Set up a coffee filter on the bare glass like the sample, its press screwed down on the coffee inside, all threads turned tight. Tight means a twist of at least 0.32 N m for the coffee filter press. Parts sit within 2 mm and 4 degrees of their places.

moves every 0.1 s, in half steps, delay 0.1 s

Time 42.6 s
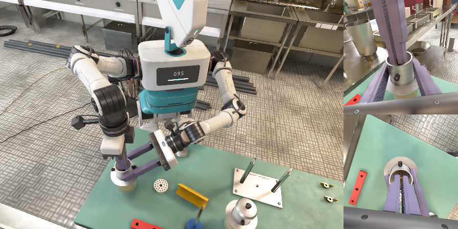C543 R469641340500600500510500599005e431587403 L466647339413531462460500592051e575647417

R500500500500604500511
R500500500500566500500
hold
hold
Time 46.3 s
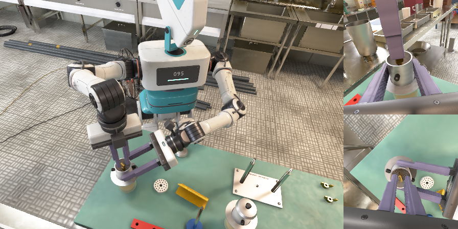C543 R469637340500600500590500544016e429598397 L466647339413531462460500592051e575647417

R500520500
hold
hold
hold
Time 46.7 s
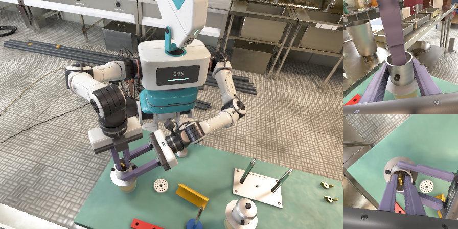C543 R469641340500600500588500547010e427600397 L466647339413531462460500592051e575647417

hold
hold
hold
R500500500500546500500
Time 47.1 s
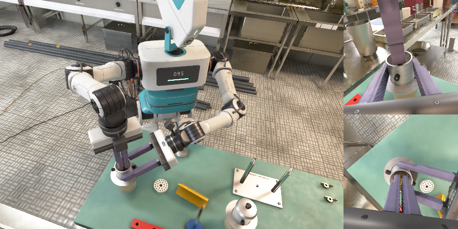C543 R469641340500600500588500547005e427600397 L467647339413531462460500592051e575647417

R500500500500594500500
R500500500500610500500e501490506
R500500500500612500500
R500500500500612500500
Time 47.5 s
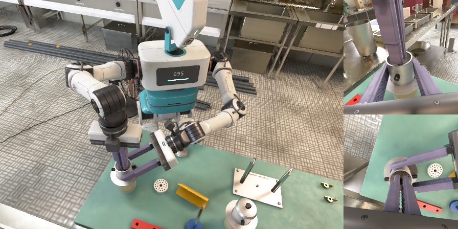C543 R469641340500600500599500484005e427599398 L467647339413531462460500592051e575647417

R500500500501612498500
R502500501501612498500
R502500501500614500500e501488506
R502500501500614500500
